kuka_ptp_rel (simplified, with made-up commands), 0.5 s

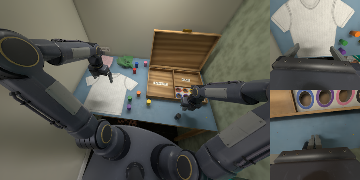R joints -5 31 -9 118 -28 34 12, 397 -226 49, -1 0 -100, 16 -99 0, 3. L joints 14 11 -2 107 -22 58 -5, 389 353 174, 0 0 -100, 0 -100 0, 110. Torso joints 465. Base. Head 17 57. Camera 39 21 706, 52 16 -84, 29 -96 0

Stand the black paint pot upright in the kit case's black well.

R: PTP_REL {A1 -2.67, A2 -6.97, A3 0.92, A4 2.80, A5 1.01, A6 4.77, A7 0.90}
R: GRIP(41.7)
